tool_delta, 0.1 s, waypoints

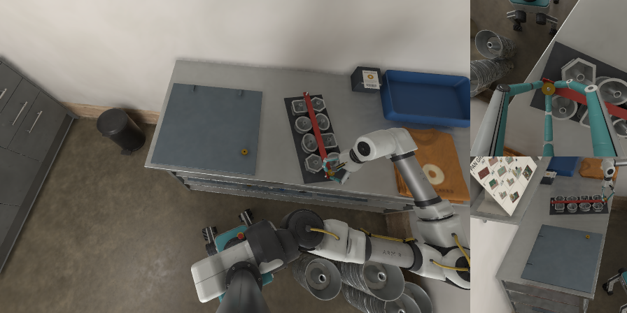R 415 848 251, 0 100 0, 3 0 100, 26, tips 0 -19 200, 17 11 200, -17 9 200. Base. Camera 914, -1 93 36, 100 1 0

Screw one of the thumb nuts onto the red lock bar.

R500500500500500574483t500512496i487490495m513493495 B500500500
